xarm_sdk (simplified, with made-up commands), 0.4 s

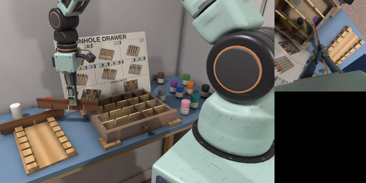R 569 -1 115, 0 1 -100, -62 78 0, 5. Camera -44 377 489, 57 -69 -44, -76 -65 2
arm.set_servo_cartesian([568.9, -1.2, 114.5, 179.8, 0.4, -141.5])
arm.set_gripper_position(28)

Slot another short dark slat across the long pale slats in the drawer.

arm.set_servo_cartesian([494.0, -96.1, 115.0, 179.7, 0.0, -178.8])
arm.set_gripper_position(0)
